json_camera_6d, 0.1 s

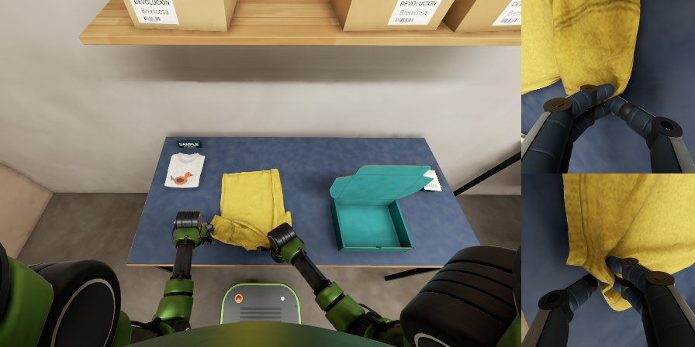R 66 297 932, -4 7 100, -7 -100 7, 0, tips 0 -7 147, 12 6 148, -12 4 148. L -228 256 957, 20 11 97, -38 93 -3, 0, tips 0 5 143, 12 -2 146, -12 -3 146. Base. Head 0 58. Camera 980, 0 -53 -85
{"right": {"position": [0.066, 0.297, 0.932], "rotation": [-0.997, 0.063, -0.046, -0.066, -0.995, 0.071], "gripper": 0.000, "thumb": [0.000, -0.007, 0.147], "index": [0.012, 0.006, 0.148], "middle": [-0.012, 0.004, 0.148]}, "left": {"position": [-0.228, 0.256, 0.957], "rotation": [0.905, 0.361, -0.226, -0.377, 0.926, -0.030], "gripper": 0.000, "thumb": [0.000, 0.005, 0.143], "index": [0.012, -0.002, 0.146], "middle": [-0.012, -0.003, 0.146]}, "base": [0.000, 0.000, 0.000], "head": [0.002, 1.012]}

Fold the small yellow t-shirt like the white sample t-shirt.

{"right": {"position": [0.066, 0.297, 0.932], "rotation": [-0.997, 0.063, -0.047, -0.066, -0.995, 0.070], "gripper": 0.000, "thumb": [0.000, 0.013, 0.136], "index": [0.012, -0.011, 0.140], "middle": [-0.012, -0.012, 0.140]}, "left": {"position": [-0.231, 0.270, 0.949], "rotation": [0.905, 0.363, -0.224, -0.382, 0.923, -0.047], "gripper": 0.000, "thumb": [0.000, -0.023, 0.124], "index": [0.012, 0.023, 0.130], "middle": [-0.012, 0.023, 0.130]}, "base": [0.000, 0.000, 0.000], "head": [0.001, 1.012]}
